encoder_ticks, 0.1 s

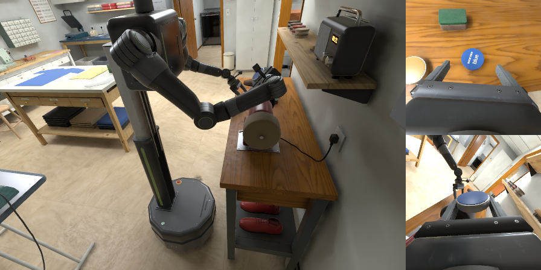R joints 35 -11 81 76 -96 68, 510 107 1211, -23 96 -15, 65 27 71, 69. L joints -14 45 84 -108 32 -35, 436 511 920, 68 -13 -72, -18 -98 1, 110. Torso joints 915. Camera 459 -817 1553, -22 78 -59, 97 20 -9
2447,1924,2965,2914,961,2818,69,1892,2564,2999,818,2417,1653,110,915

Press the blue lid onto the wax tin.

2452,1915,2913,2939,973,2905,59,1894,2560,2989,821,2412,1644,110,915
